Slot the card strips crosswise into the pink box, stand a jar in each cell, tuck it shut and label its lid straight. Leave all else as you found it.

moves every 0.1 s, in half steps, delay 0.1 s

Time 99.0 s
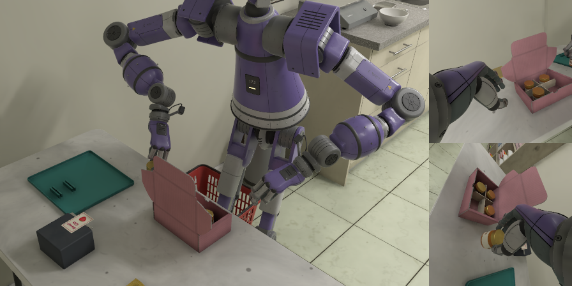C532 R461728575466593489531500405037t515519624i524570626m506572626r490543555e425657659 L538719524455589510572529563025t515473624i523433625m506433625r490460566e642668567

R588496436500494500500e521552399
R584498438500494500500e529548401
R567506452e530540423
R549516465
R526518481497498499500
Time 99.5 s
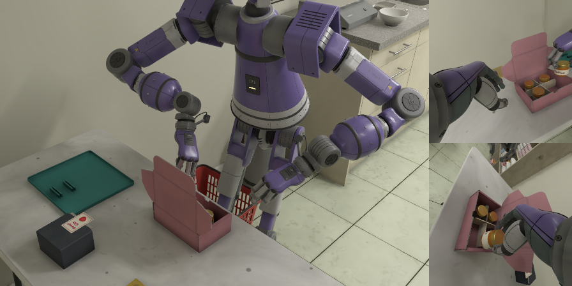C532 R482728560466593488535500406037t515519624i524570626m506572626r490543555e431671634 L538719524455589510572529563025t515473624i523433625m506433625r490460566e642668567

R509514492
hold
hold
R500500500t502518496m500489496
hold
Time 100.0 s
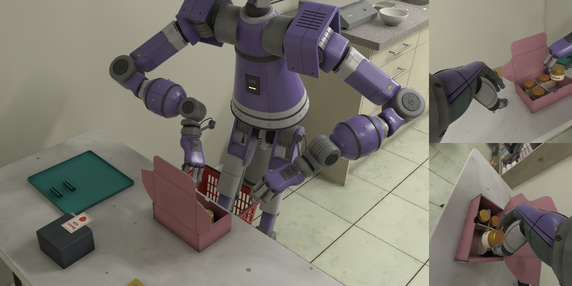C532 R486730557467593486536499407037t515519624i524570626m506572626r490543555e433674631 L538719524455589510572529563025t515473624i523433625m506433625r490460566e642668567

hold
R502514499
R502530499
R501548502
R500556500
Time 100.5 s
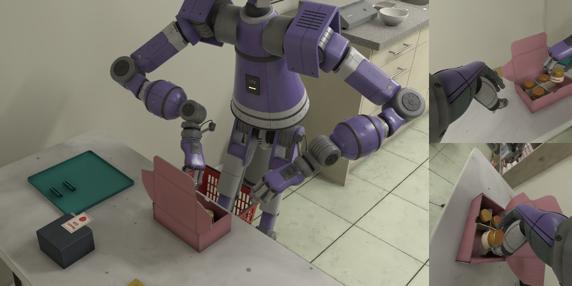C532 R486734557467593487536499407037t516518624i524570626m506571625r490543555e434675632 L538719524455589510572529563025t515473624i523433625m506433625r490460566e642668567

R500556500
R500546500
R500536500e508510498
R501528502
R500518500500500500500
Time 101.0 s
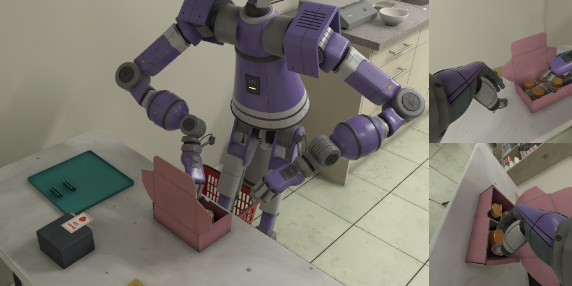C532 R486746557467593487536499407037t516518624i524570626m506571625r490543555e437680633 L538719524455589510572529563025t515473624i523433625m506433625r490460566e642668567

R500512500
hold
hold
hold
R500500500t500509499i499496499m500495498
Rt500499500i500499500m500499500
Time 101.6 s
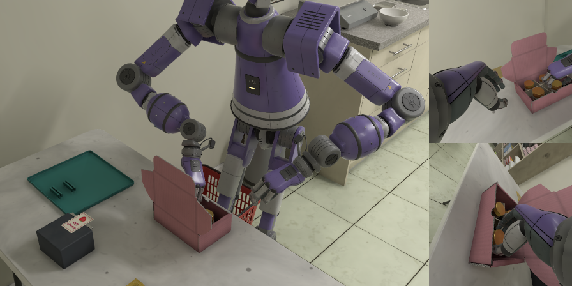C532 R486749557467593487536499407037t516518624i524570626m506571625r490543555e438681633 L538719524455589510572529563025t515473624i523433625m506433625r490460566e642668567

Ri500501500m500501500
Rt500499500i500502500m500502500
Rt500499500i500503500m500502500
Rt500498500i500503500m500503500
Rt500497500i500503500m500503500
Rt500498500i500503500m500503500r500500501
Rt500501500i500503500r500499505
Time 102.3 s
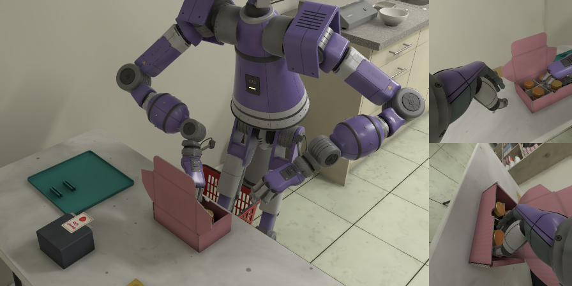C532 R486749557467593487536499407044t515515624i524574626m506575625r490543555e438681633 L538719524455589510572529563025t515473624i523433625m506433625r490460566e642668567

Rt500503500r500499506
R500494500i499501500r500499505
R500482500r500499505
R500466500r500499504
R500452500r500499503
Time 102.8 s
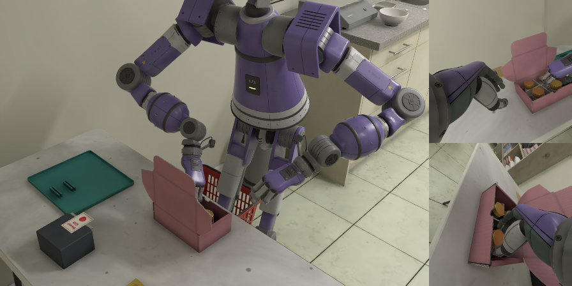C532 R486748557467593487536499407046t516516625i524577626m506577625r490541562e438680633 L538719524455589510572529563025t515473624i523433625m506433625r490460566e642668567

R500436500
R500418500r500500501e479466487
R498406497499506498500r500500501e478462485
R500402491497514490500e483470487
R500410488494522485500e491480489 L499500498
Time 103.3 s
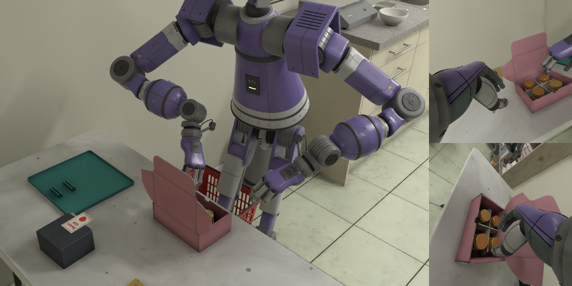C532 R486729557467593487534499406046t516516625i523577626m506577625r490541566e433673631 L538719524455589510572529563025t515473624i523433625m506433625r490460566e642668567

R499426487491528484500
R500436484490530483500
R500450484489530481500
R500454484489530481500
R498458485489532481500
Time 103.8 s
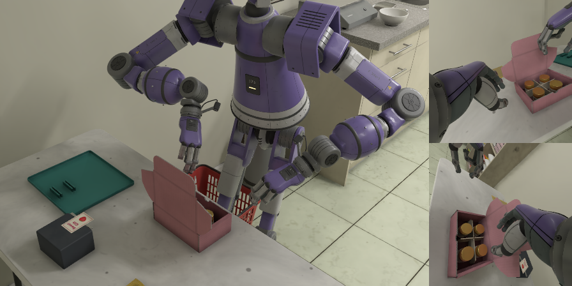C532 R486710553478597486511488401046t516516625i523577626m506577625r490540566e432671629 L538719524455589510572529563025t515473624i523433625m506433625r490460566e642668566

R498460485489532481500
R496462484489530481500e507504484
R495462482489530481500e506502483
R493462483489530481500
R493464483490530483500
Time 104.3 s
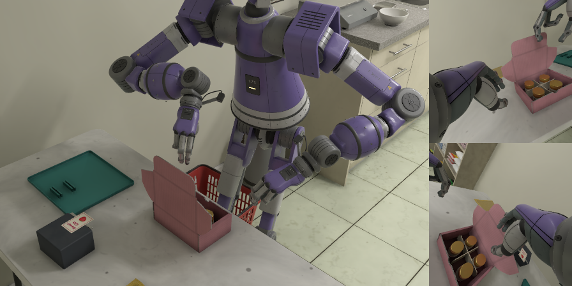C532 R486700549491598481480479404046t516516625i523577626m506577625r490540566e434673625 L538719524455589510572529563025t515473624i523433625m506433625r490460566e642668566

R490468483490530483500
R488470484490530483500
R488472484489530481500 L499502498
R487474482490528483500
R486476480490526483500
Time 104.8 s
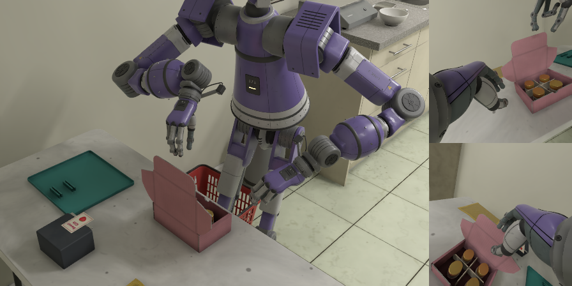C532 R484691544501596473452477416046t516516625i523577626m506577625r490540566e438675622 L538719524455589510572529563025t515473624i523433625m506433625r490460566e642668566

R483480478491524484500
R479488475492524486500e506502490
R473500472494518490500
R468512468497510495500 L501500497
R473518474499504498500
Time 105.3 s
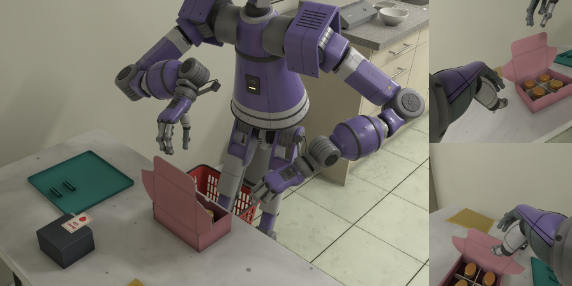C532 R480687539507594465433479429046t516516625i523577626m506577625r490540566e440677619 L538719524455589510572529563025t515473624i523433625m506433625r490460566e642669566

R484514484 L499500498
L499500498
R499502498
hold
hold
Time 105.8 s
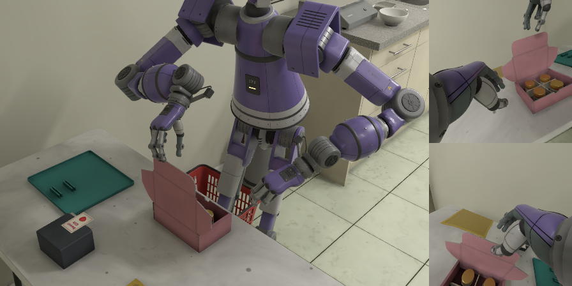C532 R475690534508593464431479431046t516516625i523577626m506577625r490540566e440677620 L538720523455589510572529563025t515473624i523433625m506433625r490460566e642668566

R500510500t499506500i500494500m500494500
R500522500t499511500i500489500m500489500
R500534500t500505499i500497499m500498499
R500540500t500501500i500498500m500499500
R500536500t500503500i500497500m500497500
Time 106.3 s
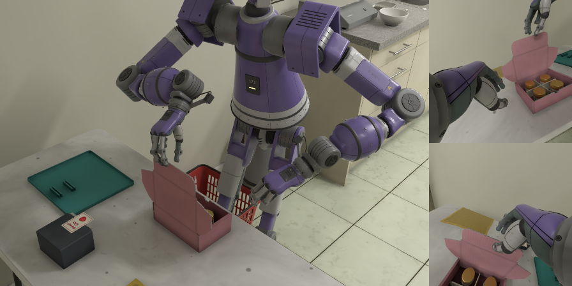C532 R475695534508593464431479431031t515524624i523570625m506571625r490540566e440679622 L538719523455589510572529563025t515473624i523433625m506433625r490460566e642668566

R500528500t500504500i500496500m500497500e500504512
R500516500t501511497i500494498m500494498r500500497
Rt500502500i500498500m500498500r500499500
Rt500504500i500498500m500498500r500500499
Rt500497501i500501501m500500501r500500502
Rt500502500i500498500m500498500r500500501
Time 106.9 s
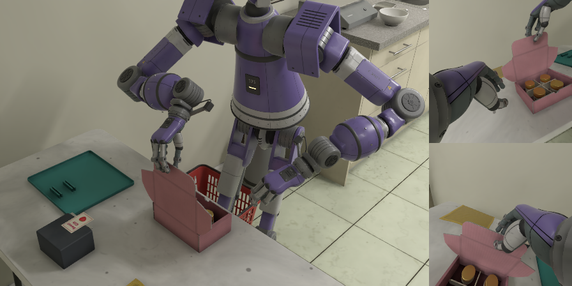C532 R475700534508593464431479431020t515530624i523565625m506566625r490540565e441680624 L538720523455589510572529563025t515473624i523433625m506433625r490460566e642668566

Rt500498500i500501500m500500501r500500501
Rt500503500i500495500m500496500
Rm500495500
Rm500495500
Rt500503500i500495500m500495500
Ri500495500m500495500
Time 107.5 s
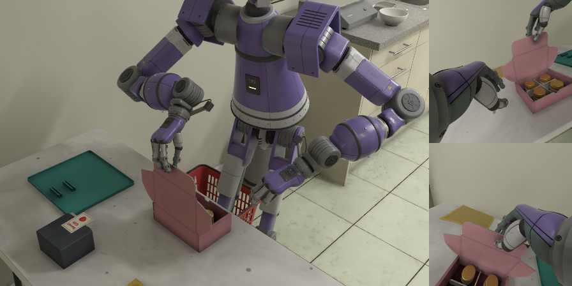C532 R475700534508593464431479431013t515532624i524560625m506560625r490540566e441680624 L538719523455589510572529563025t515473624i523433625m506433625r490460566e642668566

Rt500503501i500495500m500495500
Rt500503501i500495500m500495500
Rt500504500i500495500m500495500
Rt499506500i500495500m500496500
Rt499504500i500498500
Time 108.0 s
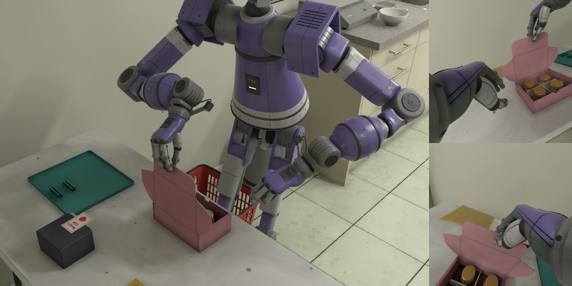C532 R475700534508593464431479431001t516536625i524553626m507553626r490540566e441680624 L538719523455589510572529563025t515473624i523433625m506433625r490460566e642668566

Rt500508497i499496498m499497498r500500499
Rt502515494i498492496m499493496r500500497
Rt502521491i497489495m499491494
Rt502520492r500500497
R500498500497500502500m499491495r500500497
